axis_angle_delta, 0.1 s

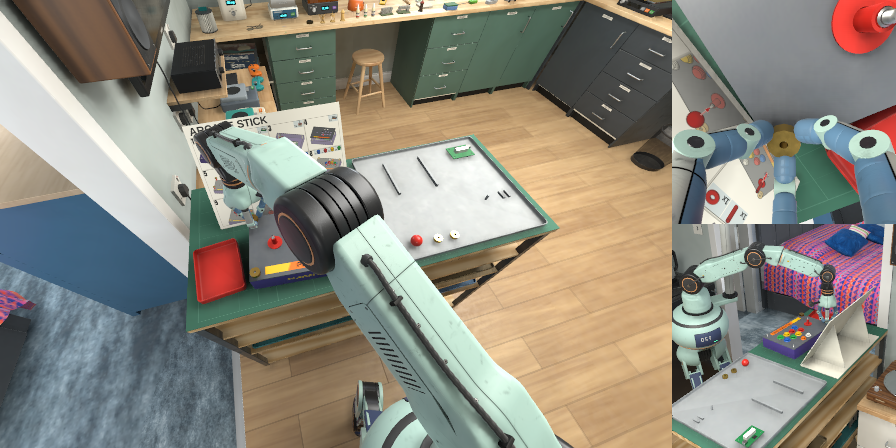R 434 509 78, -1 0 -100, -79 61 0, 19, tips 0 -18 145, 16 8 146, -15 9 146. Base. Camera 43 220 673, 56 7 -83, 13 -99 0

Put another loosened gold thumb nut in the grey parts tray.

position: 0.1 0.0 0.2; rotation: 0.02 -0.01 1.00 30.1; gripper: 0.5; thumb: 0.0 0.9 -0.4; index: -1.4 -0.7 -0.7; middle: 1.5 -0.9 -0.8
base: 0.0 0.0 0.0
